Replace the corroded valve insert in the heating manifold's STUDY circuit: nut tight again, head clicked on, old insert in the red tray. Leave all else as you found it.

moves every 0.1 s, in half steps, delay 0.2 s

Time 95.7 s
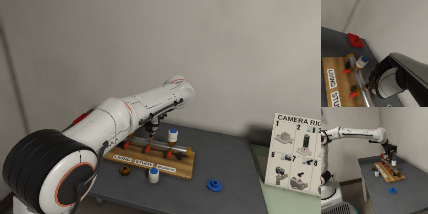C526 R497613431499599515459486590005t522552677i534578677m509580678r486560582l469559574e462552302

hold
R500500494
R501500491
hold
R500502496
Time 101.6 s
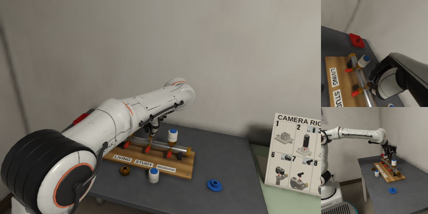C526 R496613429498599515455486588010t522551676i534582677m509583678r486560582l469558575e462552301

R459514439492468497500i500507500r500500506l501499503
R456522438493464498500r500501505l500500502
R456530438491462499500r500500503l500500502
R460538441490462497500l501499503
R460544442490462497500r500500502l501500502
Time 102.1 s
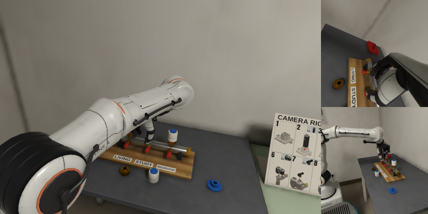C526 R487614415498599510432491573045t522533676i534600678m509600678r486557591l469556580e459550296

R463548448489464498500t500500501l501500502
R471552458491468499500l500500502
R476554466491470499500
R485544478493476498500
R494532490494484500500
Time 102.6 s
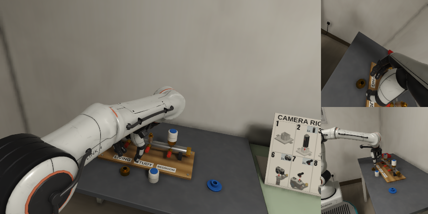C526 R476626401499600504412498547046t522532677i534600678m509600678r486557594l470555584e457550295

R500518496
hold
R501500497500500500500
hold
hold
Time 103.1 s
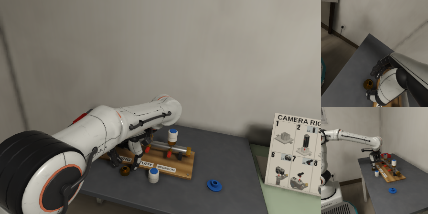C526 R474633398500600500406500535046t522533677i534600678m509600678r486557594l470555585e459551298

hold
R495514498t500502500m500499500
R493528498t500509498i499496499m499496499r500500498l501500499
R495534498t500503500i500498500m500498500r499500500l501500500
R499530498t499506500i500493500m500493500
R499518498t499508501i500490501m500489501r500500501
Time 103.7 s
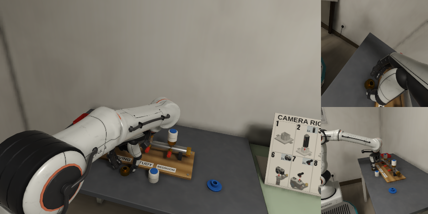C526 R474636398500600500406500535039t522537676i534598677m509598677r486557593l470555584e459551298

Rt500504499i500498500m500498499
Rt502518495i499494498m499494497r500501497l500501497
R501502497t504534487i498487495m499488493r500500496l501500496
Rt505540484i497480493m499482492r500500496l501501496
Rt504537485m499481492r500500496l501501496
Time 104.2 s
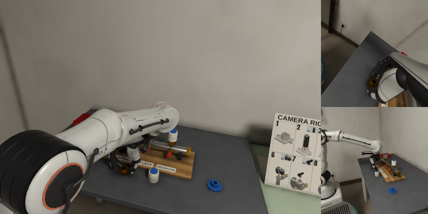C526 R473640398500600500406500535029t521543676i534594678m509593677r486557593l470556583e459551299

Rt504538484i496477492m499479491r500500496l501501496
Rt504538485m500479492r500500496
R501498497r500501496l500501497
R501486497t504539484r500501496l500501497
R502470499
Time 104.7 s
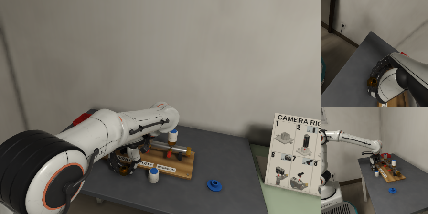C526 R473640398500600500406500535026t522544676i533593678m508592677r486557586l470557577e459551299

R508454510r499501496l500501497
R518444523
R530438538
R541436550t503539484r500502499l500501499
R544440558
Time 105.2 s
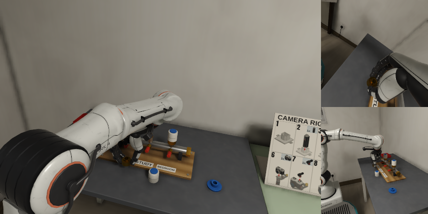C526 R476628402500600500406500535027t522544676i534593678m509592677r486558581l469559573e460551300

R546444562
R544454558r499502499
R542462552
R538470547
R534480543
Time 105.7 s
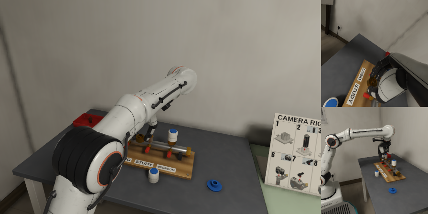C526 R488612419499600500406500535027t521544676i534593678m509592677r486561580l469560572e470559317

R530492538
R521506526
R515522516
R507528506
R500530500
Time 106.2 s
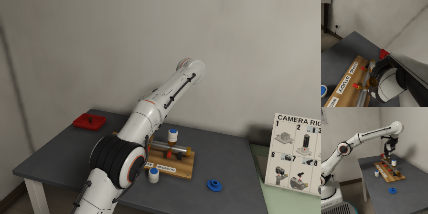C526 R496609430500600500406500535027t521544676i534593678m509592677r485561580l469560572e480574333

R499520496
hold
hold
hold
R500510496
R504516494
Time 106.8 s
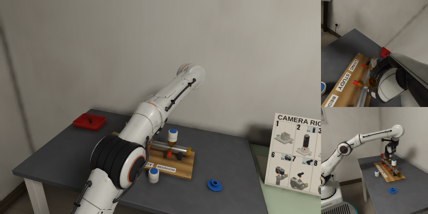C526 R497614431500600500406500535027t521544676i534593678m509592677r485561580l469560572e480574334

R504520494
R500520496500504500500
R499516496500516500500
R498510494502532499500
R498510494502552499500
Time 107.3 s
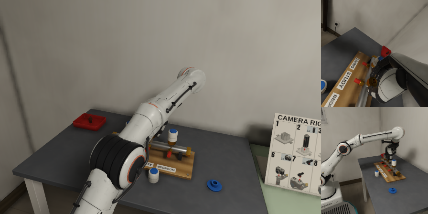C526 R498617431500600500407500535027t521544676i534593678m509592677r485561580l469560572e480573333

R499508496502566499500
R500500494504572499500
R498500494504576499500
R498500494504576499500
R498500494504570499500
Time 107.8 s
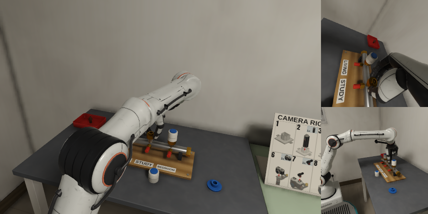C526 R497619430499600499436501577026t520544676i534592677m509592677r485561580l469560572e470559316

R496500495504566499500
R496500495503560497500
R496498495503558497500
R497498497502556499500
R497498497502554499500
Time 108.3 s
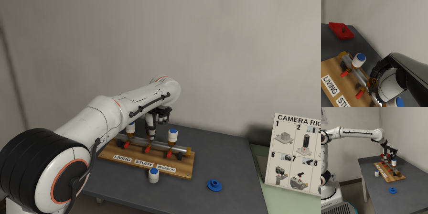C526 R497619430499600500496500600026t520544676i534592677m509592677r485561580l469560572e459551300

R495498498501554497500
R495498498499556498500
R495498498500558500500
R496498500500564500500
R496498500499568498500
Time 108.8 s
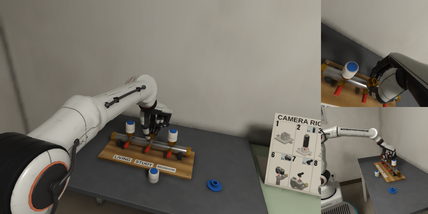C526 R496619430499600500548500588026t519545675i534592677m509592678r485561580l469560572e454550296

R496498501499578498500
R496498501500580500500
R496498501500554500500
hold
hold
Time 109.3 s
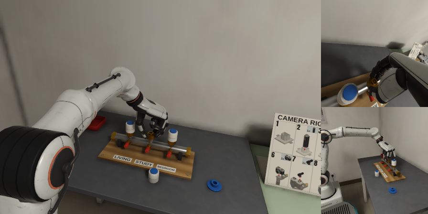C526 R496619430500600501593500537026t519544675i534592677m509592678r485561580l469560572e452552306

R497498499498506501500t506531489i497482495m499482493
R500500500500512500500t502512497i499493499m500493498
R502500499500508500500t500499500i500501500m500501500
R502500499500500500500
R504502499500478500500t500499500i500502500m500502500
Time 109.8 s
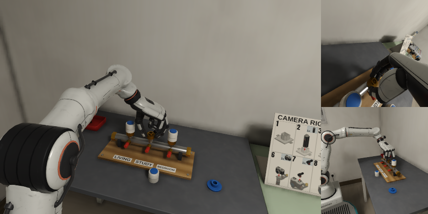C526 R496619431500600500597500524027t519544676i534592678m508592678r485561580l469560572e452554311

R504500499500454500500t500499500i500502500m500502500
R503498497500436500500t500495500i500505500m500505500r500499501l500499501
R503500497500424500500t501494500r501496504l501497504
R502500495502424499500t502494500i500502500m500502500r500497509l502496506
R502498495504434500500t502497500r500500507l501498507
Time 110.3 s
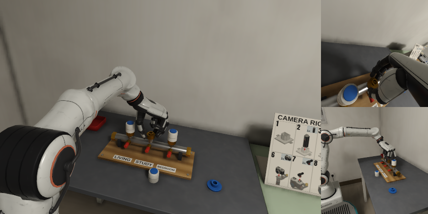C526 R496619431500600499585501552035t519539676i534596678m509596678r485561580l469559572e453552304

R503498497504440500500r500499505
R505500496503444501500t501501500r500500503l500500503
R505500496503446501500r500500503l501500502
R503500497503446501500r500500503l501500502
R503500497501446502500r500500503l501500503
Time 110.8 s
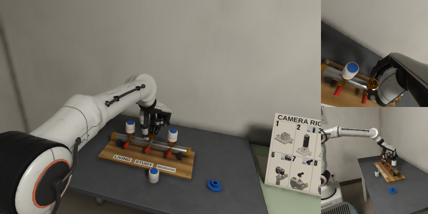C526 R496619431501600499537501593042t521534676i534598678m509598678r486557589l469556580e455550297

R503502497501442502500
R501502497501440502500r500500502
R501502497501438502500l500500501
R501502497499430503500
R503502497498426501500
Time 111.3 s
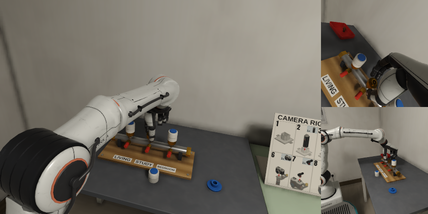C526 R497619431501600500484500599042t521535676i534598678m509598678r486558593l470556584e460552303

R501504497498426501500
R501502497497424503500t500501500i500498500m500497500
R501504497497428503500t500507500i500493500m500492500
R500504496496434501500t500510501i500489501m500489500
R498504494496450501500t500510501i500495501m500495500
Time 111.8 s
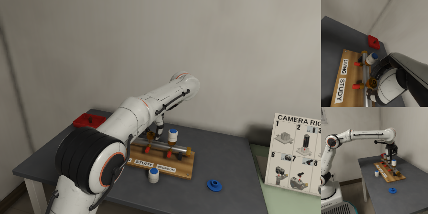C526 R497619431501600501424500565041t521535676i534597678m509598678r486558594l470556585e472562320

R496504495494472502500t500500499i499499499m500499499
R499504496494504502500t502518494i498492496m500492496r500500497l501500498
R499504496496536501500t503531488i497484494m500485493r500500496l501500496
R498500494501556502500t505540484i497480493m499481492r500500496
R498500494503568501500t506541484i497479493m499481492r500500496l501501496
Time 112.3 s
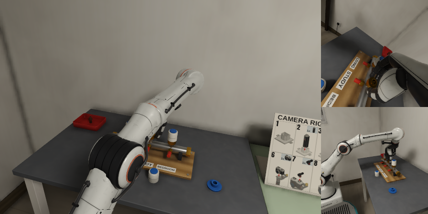C526 R497619431500600500407500536030t521540676i534592678m509591678r486558593l470556584e479572332

R498498494502574499500t507542484i497478493m499480492r500500496l501501496
R497498497504576499500r500500496
R497498497504576499500i497477493r500501496l500501497
R497498497504572499500i497478493m500482492r500501496l500501497
R497498497506568498500t507541484r500501496l500501497
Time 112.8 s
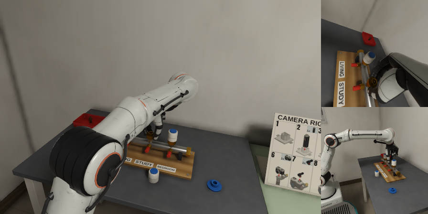C526 R497619431500600498446501584027t520542676i534591678m508589677r486557586l470557578e468557314

R497498497506564498500t506539485i496480493m500484493r499501496l500501497
R495498498504560499500t506537486i496481494m500485494
R496496500502556499500r499502498l500501498
R496496500502554499500t507536487l500501499
R496496500501554497500i497482494r500502499
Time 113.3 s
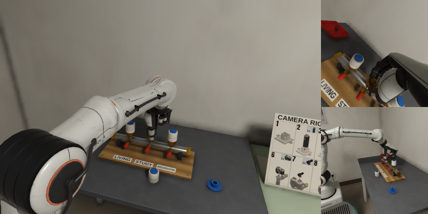C526 R497620431499600499507501600027t520542676i534591678m508589677r486559581l469559573e458551300

R496498500501554497500
R496498501502558499500t507534488m499486494
R496496501502564499500
R496496501501568497500
R497498503499576498500
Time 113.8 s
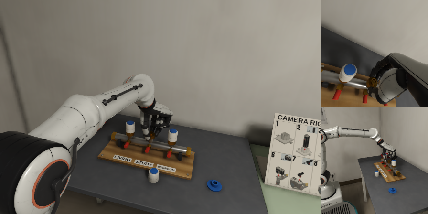C526 R497620430499600500557501582027t520542676i535591678m508589677r486561580l469560572e454550297

R497498503499582498500t506529490i497485495m500488495
R499496503499562498500t503512497i499494498m500495498
R499496503499532498500t500499500i500501500m500501500
R501496502499494498500
R501498502497462499500t501499500i500502500m500501500
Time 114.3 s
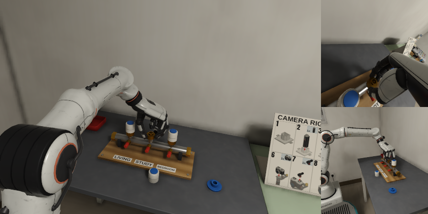C526 R497620430500600501596500529027t519541676i534591678m507589677r486561580l469560572e452553309

R500498500498438501500t501499500i500502500m500501500
R501500497500424500500t501498500i500504500m500502500
R502500495502426499500i500502500m500502499
R500500496503434501500t501498499m500502499
R502498495503440501500t500499500
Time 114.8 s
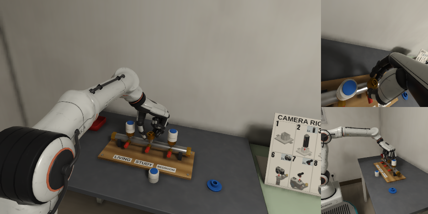C526 R497620431501600498578501563034t520538676i534594678m507592678r486561580l469560572e453551302

R502498495504444500500m501501500r500499502l501497503
R503500497503444501500t501501501m501501501r500497509l500498504
R503500497501444502500i499500500r500499507l501497508
R503502497501446502500r500499504l500500505
R502502495501444504500m501500500r500500503l501499503
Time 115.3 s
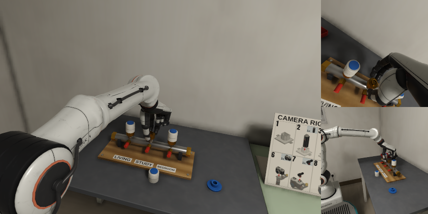C526 R496619431501600499529500596037t520536676i534596678m508595677r486559583l469557575e455550297

R501502497501442504500l501500502
R501502497501438502500r500500503l501500502
R501504497498432501500r500500503l500500502
R501502497499426503500r500500503l500500502
R501504497497422503500
